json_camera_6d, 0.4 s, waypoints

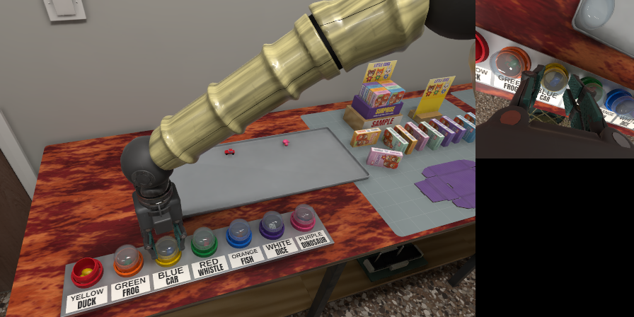R -156 177 671, -3 75 66, 92 -23 30, 45. Camera 647, 3 -75 -66
{"arm": {"position": [-0.156, 0.177, 0.671], "rotation": [-0.380, -0.623, 0.683, 0.924, -0.232, 0.303], "gripper": 0.045}}

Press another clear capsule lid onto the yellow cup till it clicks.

{"arm": {"position": [-0.155, 0.171, 0.666], "rotation": [-0.381, -0.620, 0.686, 0.924, -0.231, 0.304], "gripper": 0.034}}
